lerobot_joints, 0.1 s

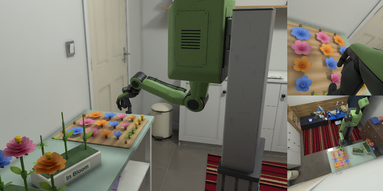R joints 4 16 105 -73 30, 522 -277 145, 3 3 -100, 91 -42 2, 27, tips 16 17 107, 16 76 108, 6 44 74, -10 40 66. Torso joints 811. Base. Camera -159 801 643, 44 -84 -30, -89 -46 -1
{"j1.pos": 4.0, "j2.pos": 16.0, "j3.pos": 104.7, "j4.pos": -73.1, "j5.pos": 29.8, "grip.pos": 29, "thumb_x.pos": 16.3, "thumb_y.pos": 17.5, "thumb_z.pos": 106.9, "index_x.pos": 16.1, "index_y.pos": 76.3, "index_z.pos": 107.9, "middle_x.pos": 6.1, "middle_y.pos": 43.6, "middle_z.pos": 74.2, "ring_x.pos": -10.2, "ring_y.pos": 39.9, "ring_z.pos": 65.8, "t1.pos": 810.9, "forward.pos": 0.0, "left.pos": 0.0, "turn_left.pos": 0.0}

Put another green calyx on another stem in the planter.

{"j1.pos": -1.0, "j2.pos": 16.3, "j3.pos": 102.0, "j4.pos": -65.4, "j5.pos": 32.8, "grip.pos": 29, "thumb_x.pos": 16.2, "thumb_y.pos": 17.3, "thumb_z.pos": 106.9, "index_x.pos": 16.4, "index_y.pos": 76.2, "index_z.pos": 107.8, "middle_x.pos": 6.2, "middle_y.pos": 43.0, "middle_z.pos": 74.3, "ring_x.pos": -10.2, "ring_y.pos": 39.9, "ring_z.pos": 65.9, "t1.pos": 810.9, "forward.pos": 0.0, "left.pos": 0.0, "turn_left.pos": 0.0}
